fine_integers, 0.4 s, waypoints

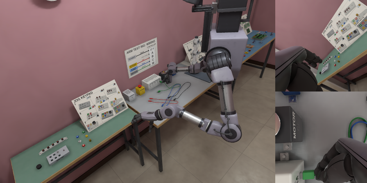R 461 -459 44, 79 13 -60, -56 -26 -79, 0, tips 12 42 124, 20 48 125, 5 45 63, -12 43 56, -28 40 51. L 442 382 263, 43 27 -86, -89 26 -37, 96, tips 15 12 123, 26 -105 124, 5 -106 125, -16 -106 122, -40 -102 103. Base. Camera 161 1093 1067, 30 -76 -58, -95 -28 -12
46144,-45863,4370,-19151,13726,-8292,0,1218,4193,12448,2044,4768,12475,500,4517,6286,-1177,4282,5584,-2780,4043,5120,44220,38235,26342,-16481,20262,-858,9600,1501,1197,12309,2592,-10542,12444,500,-10619,12530,-1612,-10634,12168,-3972,-10202,10318,0,0,0

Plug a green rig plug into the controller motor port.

46171,-45707,4205,-19136,13647,-8330,1421,1565,2606,12386,2275,6868,12511,500,4391,7405,-1147,3965,6657,-2723,3711,6004,44190,38290,26343,-16481,20261,-856,9600,1500,1195,12310,2592,-10540,12445,500,-10616,12531,-1612,-10634,12168,-3972,-10201,10319,-34,22,-3
